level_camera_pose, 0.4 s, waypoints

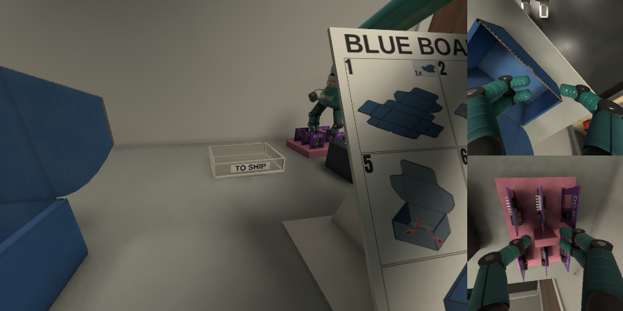R 298 154 601, -5 98 18, -30 -18 94, 44, tips 0 -31 146, 12 30 147, -12 31 147. L -323 72 -13, 0 100 0, -61 0 -79, 40, tips 0 29 130, 12 -28 130, -12 -28 130. Base. Head -51 22. Camera 1068, 0 37 93, 100 0 0
R575538400495598518470482594044t500500500i500500500m500500500 L419518247500600500439500421040t500500500i500500500m500500500 B500500500 E500500

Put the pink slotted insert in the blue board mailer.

R574538400495598518470482594030t500508500i500493500m500494499 Li500499500m500500499
